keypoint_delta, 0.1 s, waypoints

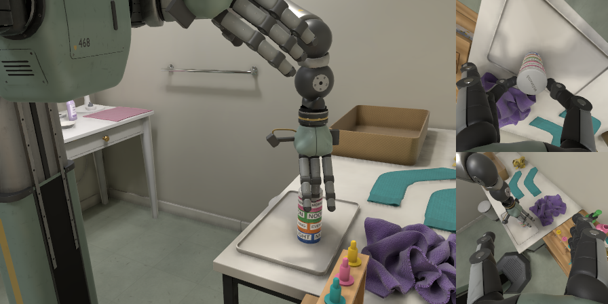R 46 28 535, 62 66 42, 48 10 -87, 126, tips 0 -75 145, 23 74 147, 0 74 147, -23 74 147. L 168 347 742, 1 100 -2, 4 2 100, 45, tips 0 32 144, 23 -92 138, 0 -30 146, -23 -93 137. Camera 473, -1 33 95, 100 4 0

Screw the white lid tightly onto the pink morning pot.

R501501500 L499507499535499470464500532t500474492i500505502m500539484r500508505
